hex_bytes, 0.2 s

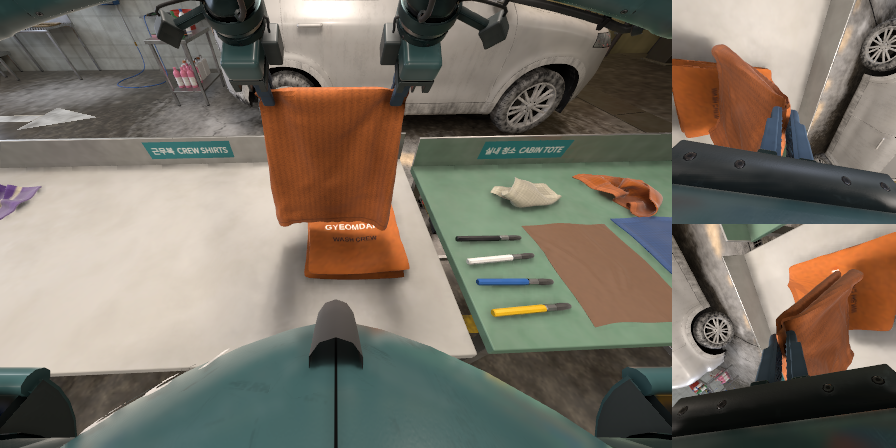R 107 153 444, 0 84 54, 0 54 -84, 7. L -120 154 447, 0 85 53, 0 -53 85, 7. Base. Head 0 48. Camera 1392, 0 74 67, 100 0 0

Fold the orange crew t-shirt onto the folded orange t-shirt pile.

800800800800800800F56800800800800800800F4F815792808800800
